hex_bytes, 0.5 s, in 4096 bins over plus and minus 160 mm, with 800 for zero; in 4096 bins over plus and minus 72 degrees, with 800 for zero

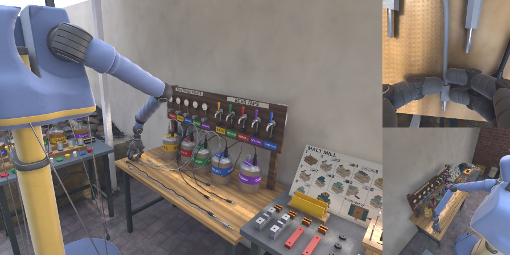R -435 839 1739, -15 98 9, -62 -3 -78, 5, tips 0 -16 159, 15 8 160, -15 14 160. Base. Camera 845, 1 31 95, 100 -2 0

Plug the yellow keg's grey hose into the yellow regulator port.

7A67ED57C80A7FE839FFF800800800800800800800800800800800800
